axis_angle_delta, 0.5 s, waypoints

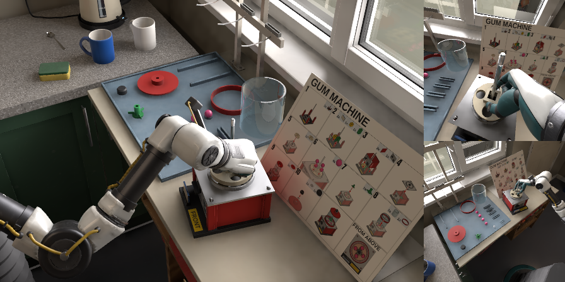R 576 -450 150, 22 42 -88, 89 -45 1, 18, tips 15 24 124, 15 69 125, 6 45 62, -10 43 56, -22 42 51. Base. Camera -37 -1048 969, 51 55 -66, 74 -68 0

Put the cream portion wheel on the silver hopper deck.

position: 0.0 0.0 -1.2; rotation: 0.67 0.52 0.53 0.6; gripper: 0.3; thumb: 0.2 1.9 -0.5; index: 0.3 -1.8 -0.5; middle: 0.0 0.0 0.0; ring: 0.0 0.0 0.0; little: 0.0 0.0 0.0
base: 0.0 0.0 -0.1
